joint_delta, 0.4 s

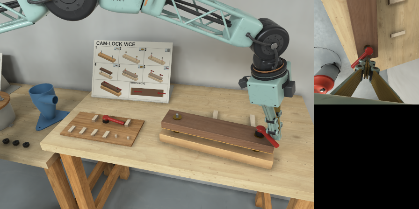R joints -17 73 40 1 50 40, 1160 360 958, 27 11 -96, 37 91 21, 0. Torso joints 242. Camera 975 -330 1490, -25 80 -55, 96 27 -4

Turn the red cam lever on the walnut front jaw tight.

R491415703496404378500
